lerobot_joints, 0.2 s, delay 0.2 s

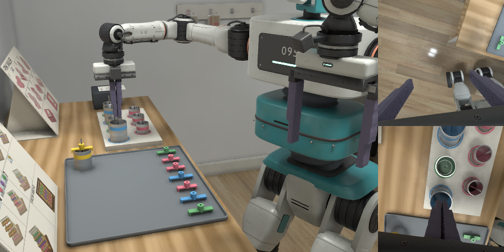R joints 86 99 -83 105 -89 93 -60, 322 -541 914, 0 0 -100, -91 41 0, 2. L joints 111 58 -83 117 -68 107 -117, 362 247 1056, 0 0 -100, 0 -100 0, 128. Torso joints 328. Base. Camera 991 607 1351, -61 -71 -35, -76 65 -1
{"right_j1.pos": 86.4, "right_j2.pos": 98.8, "right_j3.pos": -83.1, "right_j4.pos": 104.5, "right_j5.pos": -88.8, "right_j6.pos": 93.2, "right_j7.pos": -60.0, "right_grip.pos": 2, "left_j1.pos": 111.3, "left_j2.pos": 57.9, "left_j3.pos": -82.5, "left_j4.pos": 117.2, "left_j5.pos": -67.5, "left_j6.pos": 106.9, "left_j7.pos": -116.6, "left_grip.pos": 100, "t1.pos": 327.6, "forward.pos": 0.0, "left.pos": 0.0, "turn_left.pos": 0.0}

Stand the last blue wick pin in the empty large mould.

{"right_j1.pos": 85.3, "right_j2.pos": 98.9, "right_j3.pos": -84.1, "right_j4.pos": 104.5, "right_j5.pos": -89.2, "right_j6.pos": 91.1, "right_j7.pos": -60.0, "right_grip.pos": 22, "left_j1.pos": 111.3, "left_j2.pos": 57.9, "left_j3.pos": -82.5, "left_j4.pos": 117.2, "left_j5.pos": -67.5, "left_j6.pos": 106.9, "left_j7.pos": -116.6, "left_grip.pos": 100, "t1.pos": 327.6, "forward.pos": -0.1, "left.pos": 0.0, "turn_left.pos": 0.0}
